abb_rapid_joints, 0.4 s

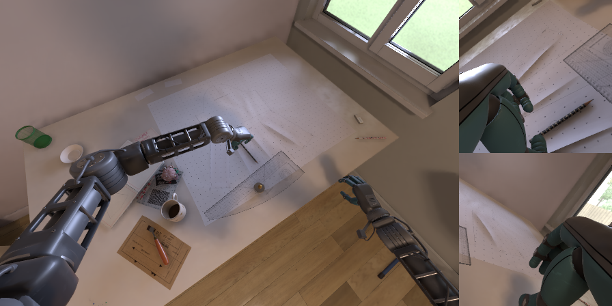R joints -19 65 -13 97 15 8 41, 498 -413 856, 49 18 -85, 80 29 52, 36, tips 15 21 124, 21 73 125, 4 72 125, -12 73 122. L joints 57 28 -76 81 56 -46 9, 594 38 871, -1 0 -100, -71 71 1, 20, tips 17 -22 106, 17 -72 108, 6 -43 74, -10 -40 66. Torso joints 494. Base. Head 12 64. Camera 221 13 1557, 43 9 -90, 21 -98 0
T_ROB_R: MoveAbsJ [-19.2,65.5,-13.4,97.4,15.2,8.5,41.3], vmax, fine, tool0;
T_ROB_R: g_MoveTo 36.1;
T_ROB_R: Set_thumb [15.2,21.4,124.1];
T_ROB_R: Set_index [21.1,72.7,125.1];
T_ROB_R: Set_middle [3.8,72.4,125.1];
T_ROB_R: Set_ring [-12.3,72.8,121.9];
T_ROB_L: MoveAbsJ [56.5,28.3,-76.4,81.3,56.3,-46.1,9.0], vmax, fine, tool0;
T_ROB_L: g_MoveTo 20.2;
T_ROB_L: Set_thumb [16.8,-22.3,106.5];
T_ROB_L: Set_index [16.8,-71.6,107.8];
T_ROB_L: Set_middle [6.5,-43.3,74.0];
T_ROB_L: Set_ring [-9.9,-40.3,65.9];
Set_torso [494.0];
Set_base [0.0,0.0,0.0];
Set_head [12.0,64.0];

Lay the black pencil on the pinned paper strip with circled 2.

Stop;
